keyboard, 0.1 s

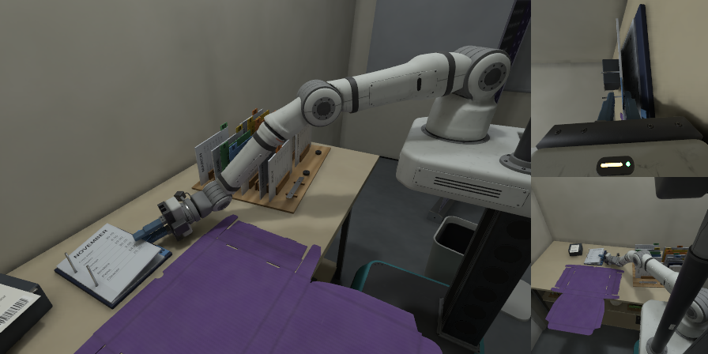R -330 487 530, -80 18 -57, 9 98 18, 18. Base. Camera 535, -1 51 86, 100 3 0

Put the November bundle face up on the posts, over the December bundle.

> d17 r1 w6
